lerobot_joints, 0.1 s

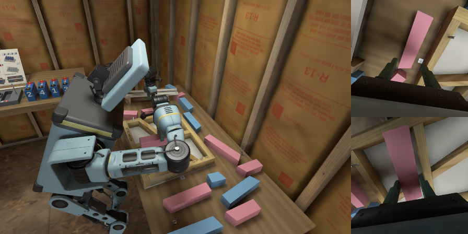R joints 120 9 -80 110 96 -99 92, 368 26 136, 1 -1 -100, -17 99 -1, 49. L joints 138 90 -100 129 97 -99 -121, 345 419 120, 0 0 -100, 34 -94 0, 63. Torso joints 401. Base. Camera 284 -762 843, 16 79 -59, 98 -17 4
{"right_j1.pos": 119.9, "right_j2.pos": 9.2, "right_j3.pos": -80.1, "right_j4.pos": 109.9, "right_j5.pos": 95.6, "right_j6.pos": -99.4, "right_j7.pos": 91.6, "right_grip.pos": 44, "left_j1.pos": 138.1, "left_j2.pos": 90.4, "left_j3.pos": -99.8, "left_j4.pos": 128.7, "left_j5.pos": 96.9, "left_j6.pos": -99.0, "left_j7.pos": -121.5, "left_grip.pos": 58, "t1.pos": 400.5, "forward.pos": 0.0, "left.pos": 0.0, "turn_left.pos": 0.0}

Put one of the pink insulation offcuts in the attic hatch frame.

{"right_j1.pos": 118.4, "right_j2.pos": 7.6, "right_j3.pos": -81.0, "right_j4.pos": 110.4, "right_j5.pos": 94.2, "right_j6.pos": -98.1, "right_j7.pos": 89.4, "right_grip.pos": 42, "left_j1.pos": 135.8, "left_j2.pos": 91.9, "left_j3.pos": -100.7, "left_j4.pos": 129.7, "left_j5.pos": 94.9, "left_j6.pos": -96.4, "left_j7.pos": -128.7, "left_grip.pos": 58, "t1.pos": 400.4, "forward.pos": 0.0, "left.pos": 0.0, "turn_left.pos": 0.0}
